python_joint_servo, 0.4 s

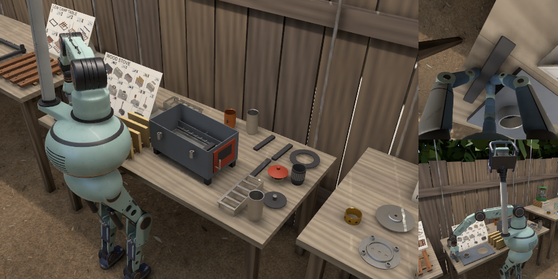R joints -62 86 45 -7 46 155, 283 587 673, 1 1 -100, 3 -100 -1, 15, tips 0 -25 146, 5 9 141, -7 9 141. Torso joints 310. Base. Camera -903 -1252 1902, 65 49 -58, 61 -80 0
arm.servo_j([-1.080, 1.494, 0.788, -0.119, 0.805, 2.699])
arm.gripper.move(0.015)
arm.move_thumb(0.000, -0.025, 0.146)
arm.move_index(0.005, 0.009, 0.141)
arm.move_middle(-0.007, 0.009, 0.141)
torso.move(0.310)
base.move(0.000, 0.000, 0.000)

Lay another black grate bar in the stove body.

arm.servo_j([-1.080, 1.459, 0.831, -0.113, 0.802, 2.696])
arm.gripper.move(0.000)
arm.move_thumb(0.000, -0.001, 0.134)
arm.move_index(-0.009, -0.006, 0.129)
arm.move_middle(0.007, -0.005, 0.130)
